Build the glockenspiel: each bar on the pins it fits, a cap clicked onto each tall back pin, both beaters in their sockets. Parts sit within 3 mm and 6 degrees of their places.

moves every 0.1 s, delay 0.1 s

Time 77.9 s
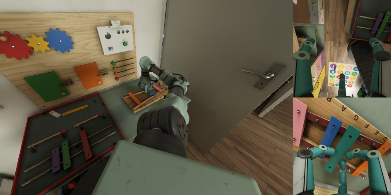C541 R495628415500600499419500441025t500472634i512510629m487510630e542580364 L356576238500600500526500597142t500582647i571459647m429459647e393522178 E425541

hold
hold
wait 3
R500498498
hold
R499498498
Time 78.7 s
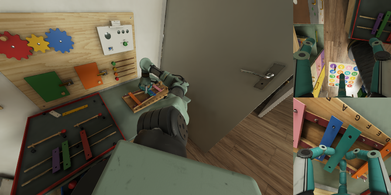C541 R495629416500600500419500441025t500472634i512510629m487510630e542581364 L356576238500600500526500597142t500582647i571459647m429459647e393522178 E425541

R500498498
hold
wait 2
R501498498502500499500
R501499498504500496500
R501501498506500494500
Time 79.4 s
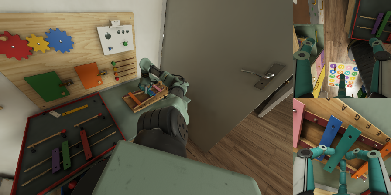C541 R494629415501600501420502441025t500472634i512510629m487510630e542581364 L356576238500600500526500597142t500582647i571459647m429459647e393522178 E425541

R501502498506500494500
R500503498504500496500
R501504498
R501505499
R501506499
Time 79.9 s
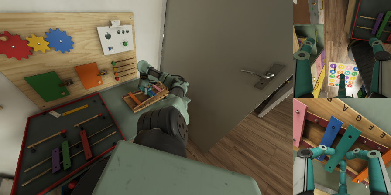C541 R495631415507600507420510441025t500472634i512510629m487510630e542581364 L356576238500600500526500597142t500582647i571459647m429459647e393522178 E425541

R501506499
R501505498
R501504498
R500502499
R500500499
